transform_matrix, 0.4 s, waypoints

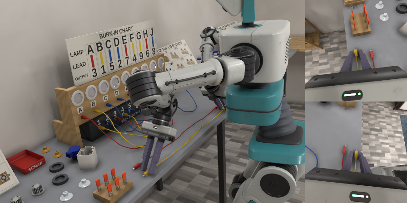R 236 -258 799, -14 -55 -82, -97 23 1, 26. L 350 361 799, 11 56 -82, 98 -19 0, 26. Base. Camera -138 1121 1393, 47 -81 -35, -88 -46 -11
right matrix: -0.186 -0.973 -0.136 0.236 -0.800 0.230 -0.555 -0.258 0.571 0.006 -0.821 0.799; gripper: 0.026
left matrix: 0.156 0.981 0.113 0.350 0.805 -0.193 0.561 0.361 0.572 0.004 -0.820 0.799; gripper: 0.026
base: 0.000 0.000 0.000

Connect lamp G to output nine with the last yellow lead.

right matrix: -0.186 -0.973 -0.135 0.236 -0.801 0.229 -0.553 -0.258 0.569 0.005 -0.822 0.798; gripper: 0.000
left matrix: 0.156 0.981 0.114 0.350 0.806 -0.193 0.559 0.361 0.571 0.004 -0.821 0.799; gripper: 0.000
